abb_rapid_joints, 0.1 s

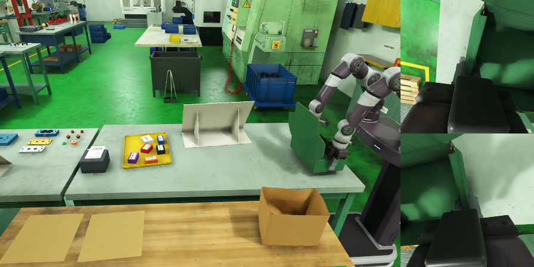R joints -9 27 18 110 -1 20 5, 431 -133 911, 8 1 -100, 9 -100 0, 13. L joints -13 28 13 118 -6 16 24, 407 116 911, 9 1 -100, 9 -100 0, 13. Torso joints 714. Base. Camera 1157 1140 1695, -7 -87 -49, -100 7 2
T_ROB_R: MoveAbsJ [-8.9,27.3,17.8,110.3,-1.3,19.7,5.1], vmax, fine, tool0;
T_ROB_R: g_MoveTo 13.1;
T_ROB_L: MoveAbsJ [-13.0,28.0,12.7,118.4,-6.2,16.2,23.7], vmax, fine, tool0;
T_ROB_L: g_MoveTo 13.0;
Set_torso [714.2];
Set_base [0.0,0.0,0.0];

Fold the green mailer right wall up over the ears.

T_ROB_R: MoveAbsJ [-9.0,23.9,14.1,108.7,-1.1,28.4,6.4], vmax, fine, tool0;
T_ROB_R: g_MoveTo 6.8;
T_ROB_L: MoveAbsJ [-11.9,24.9,8.6,115.9,-3.1,25.4,18.1], vmax, fine, tool0;
T_ROB_L: g_MoveTo 7.2;
Set_base [-0.1,-0.1,0.0];
